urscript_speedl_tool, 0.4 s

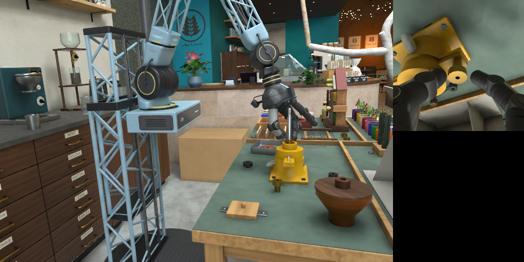R 291 240 941, 24 95 -21, 75 -4 66, 33, tips 0 -29 175, 30 125 157, 0 27 178, -30 124 157. Camera 349, -1 21 98, 100 6 0

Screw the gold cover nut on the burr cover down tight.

speedl(in_tool([0.001, 0.000, 0.002, 0.01, 0.00, 0.01]), a=5)
rq_move(210)
set_thumb([0.000, 0.011, 0.000])
set_index([0.000, 0.000, 0.000])
set_middle([0.000, -0.009, 0.000])
set_ring([0.000, 0.003, -0.001])
